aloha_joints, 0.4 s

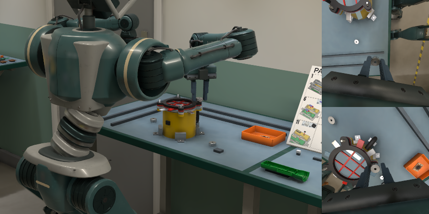R joints 103 29 -103 95 -80 82 11, 474 -102 142, 1 0 -100, 80 -60 0, 32. L joints 97 45 -83 120 100 -98 146, 371 154 197, 0 1 -100, -94 34 0, 24. Torso joints 355. Base. Camera -1089 -1207 659, 74 61 -28, 64 -77 1
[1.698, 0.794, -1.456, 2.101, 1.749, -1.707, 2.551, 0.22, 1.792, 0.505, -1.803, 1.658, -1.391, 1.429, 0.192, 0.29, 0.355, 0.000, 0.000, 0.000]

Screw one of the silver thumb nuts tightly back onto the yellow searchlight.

[1.696, 0.794, -1.458, 2.102, 1.747, -1.705, 2.551, 0.00, 1.752, 0.510, -1.755, 1.655, -1.421, 1.459, -0.789, 0.29, 0.357, 0.000, 0.000, 0.000]
